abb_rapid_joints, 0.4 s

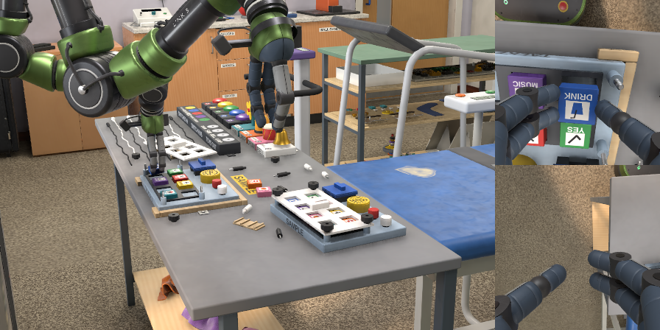R joints 41 10 121 -28 -100 -146, 378 -547 1151, 0 0 -100, -4 100 0, 20, tips 0 -19 145, 12 18 147, -12 18 147. L joints -13 -18 100 -38 -91 -76, 329 229 862, 0 -2 -100, 2 100 -2, 31, tips 0 25 145, 12 -24 147, -12 -23 147. Torso joints 799. Base. Camera 48 -1457 1387, 29 91 -30, 95 -31 -3
T_ROB_R: MoveAbsJ [41.1,10.4,120.6,-28.2,-99.7,-145.8], vmax, fine, tool0;
T_ROB_R: g_MoveTo 20.0;
T_ROB_R: Set_thumb [0.0,-19.0,145.0];
T_ROB_R: Set_index [11.5,18.1,146.5];
T_ROB_R: Set_middle [-11.5,18.0,146.6];
T_ROB_L: MoveAbsJ [-12.9,-18.1,100.0,-37.6,-90.9,-75.7], vmax, fine, tool0;
T_ROB_L: g_MoveTo 31.3;
T_ROB_L: Set_thumb [0.0,24.6,144.9];
T_ROB_L: Set_index [11.5,-24.2,146.7];
T_ROB_L: Set_middle [-11.5,-23.5,146.9];
Set_torso [799.3];
Set_base [0.0,0.0,0.0];

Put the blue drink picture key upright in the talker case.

T_ROB_R: g_MoveTo 20.3;
T_ROB_R: Set_thumb [0.0,-18.8,145.2];
T_ROB_R: Set_index [11.5,18.1,146.4];
T_ROB_R: Set_middle [-11.5,17.7,146.7];
T_ROB_L: MoveAbsJ [-13.3,-18.0,98.9,-37.7,-90.1,-75.0], vmax, fine, tool0;
T_ROB_L: g_MoveTo 16.6;
T_ROB_L: Set_thumb [0.0,16.3,142.6];
T_ROB_L: Set_index [11.5,-17.2,144.7];
T_ROB_L: Set_middle [-11.5,-15.5,144.9];
Set_base [0.0,-0.1,0.0];
